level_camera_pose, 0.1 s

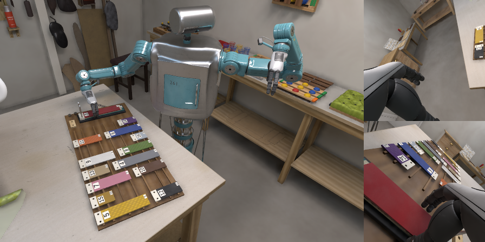R -487 897 1280, 0 100 0, 49 0 -87, 65, tips 15 6 125, 21 86 125, 4 86 126. L 397 487 951, 0 100 0, 22 0 98, 96, tips 15 12 123, 21 -106 124, 4 -106 125. Base. Camera 937, 3 59 81, 100 -5 0
R378724570500600500549500413065t500500500i500500500m500500500 L599622488500600500522500598096t500500500i500500500m500500500 B500500500

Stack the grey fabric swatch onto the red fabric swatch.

R378724570500600500549500413070t500498500i500502500m500503500
